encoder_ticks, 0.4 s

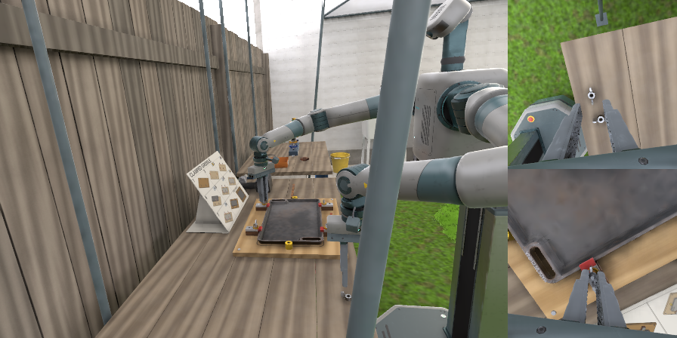R joints 78 27 -92 69 -98 79 -100, 724 -204 853, 0 0 -100, 61 79 -1, 13. L joints 71 82 -91 129 75 -76 -45, 398 436 888, 0 -1 -100, 100 -6 0, 35. Torso joints 752. Base. Camera 488 1111 1372, 20 -94 -27, -98 -18 -8
2932,2355,1005,2831,935,2952,915,13,2852,2984,1014,3517,2901,1187,1541,35,752,0,0,2048

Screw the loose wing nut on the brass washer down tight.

2926,2354,1015,2829,929,2957,1134,13,2852,2984,1014,3516,2901,1187,1541,35,752,0,0,2048
